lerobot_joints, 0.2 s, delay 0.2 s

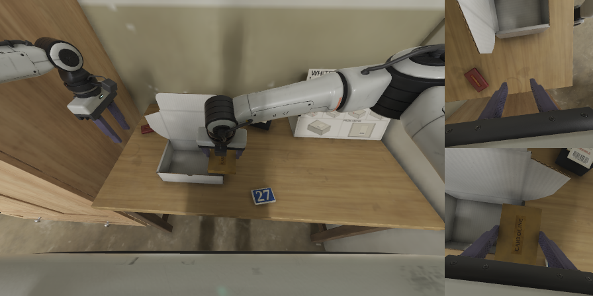R joints 94 12 -105 103 -107 77 -81, 452 -1 118, 30 -2 -95, -7 -100 0, 95. L joints 105 54 -114 83 100 -80 -67, 517 372 162, 0 1 -100, -100 5 0, 55. Torso joints 399. Base. Head 0 53. Camera 145 0 560, 61 0 -80, 0 -100 0
{"right_j1.pos": 94.1, "right_j2.pos": 11.8, "right_j3.pos": -104.9, "right_j4.pos": 102.8, "right_j5.pos": -106.9, "right_j6.pos": 77.4, "right_j7.pos": -81.2, "right_grip.pos": 74, "left_j1.pos": 105.3, "left_j2.pos": 54.1, "left_j3.pos": -113.6, "left_j4.pos": 82.6, "left_j5.pos": 100.1, "left_j6.pos": -80.4, "left_j7.pos": -66.8, "left_grip.pos": 43, "t1.pos": 399.3, "forward.pos": 0.0, "left.pos": 0.0, "turn_left.pos": 0.0, "pan.pos": 0.1, "tilt.pos": 52.7}

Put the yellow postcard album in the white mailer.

{"right_j1.pos": 91.5, "right_j2.pos": -1.2, "right_j3.pos": -103.8, "right_j4.pos": 86.9, "right_j5.pos": -106.3, "right_j6.pos": 76.7, "right_j7.pos": -84.6, "right_grip.pos": 64, "left_j1.pos": 105.3, "left_j2.pos": 54.1, "left_j3.pos": -113.6, "left_j4.pos": 82.8, "left_j5.pos": 100.1, "left_j6.pos": -80.4, "left_j7.pos": -66.7, "left_grip.pos": 43, "t1.pos": 399.3, "forward.pos": 0.0, "left.pos": 0.1, "turn_left.pos": 0.0, "pan.pos": 0.1, "tilt.pos": 52.6}
